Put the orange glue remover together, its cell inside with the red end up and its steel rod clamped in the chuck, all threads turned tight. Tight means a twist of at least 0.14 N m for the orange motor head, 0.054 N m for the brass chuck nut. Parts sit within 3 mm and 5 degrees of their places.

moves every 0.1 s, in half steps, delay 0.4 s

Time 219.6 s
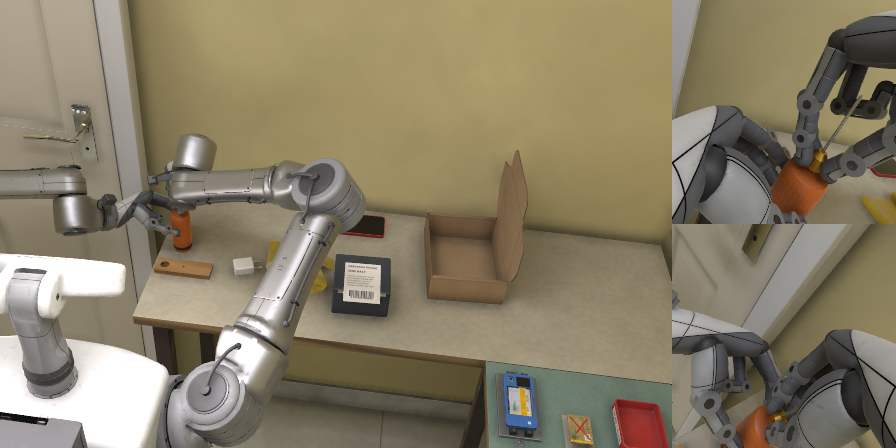C540 R431777589499600499471501596005t517539634i526561636m507561635r489547560e508704512 L429790589586550492490501401033t515474634i526424635m506425635r489453560e313732532

Rt500515495 Lt505458482
Rt500515495 Lt505458482
Rt500515495 Lt505458483
Rt500515494 Lt505458483
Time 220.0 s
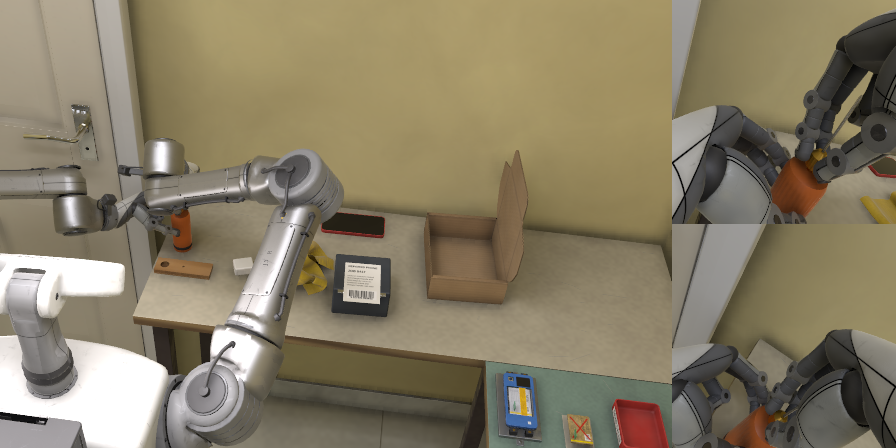C540 R430777589500600500516500599005t517539634i526560635m506560635r489547560e499702515 L429790589586550492490501401033t515474634i526424635m506425635r489453560e313732532

R504498502t499515494 Lt505458483
Rt499515495 Lt505458482
Rt499516495m500493497 Lt505458483
R503498499t499516495 Lt505458483
Rt499516494 Lt505458483
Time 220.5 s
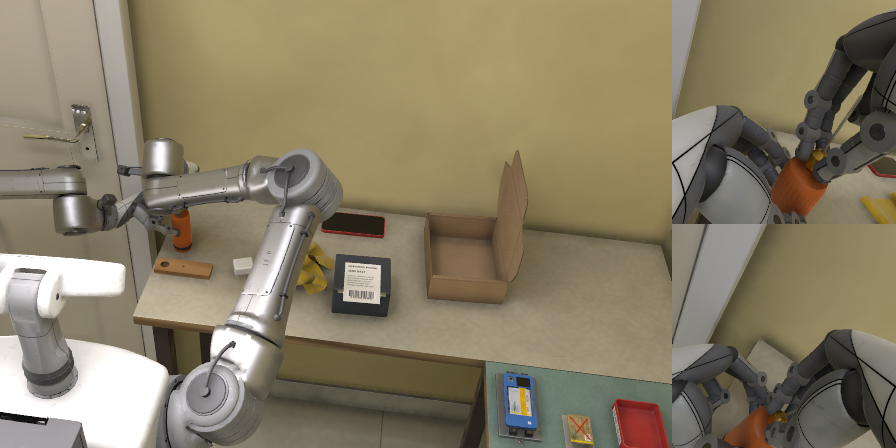C540 R430777589500600500516500599005t517539634i526560636m506560635r489547560e499702515 L429790589586550492490501401033t515474634i526424635m506425635r489453560e313732532

R503498499499482502500t499516495e512500497 Lt505458483
R503498499499448502500t498511497i499494498m500495498 Lt505458482
R503500499500424500500t498512496 Lt505458483
R504500500500414500500t498514495i499493497m500494497 Lt505458483
R503500499500412500500t499515495i498492497m500493497e537516491 Lt505458483
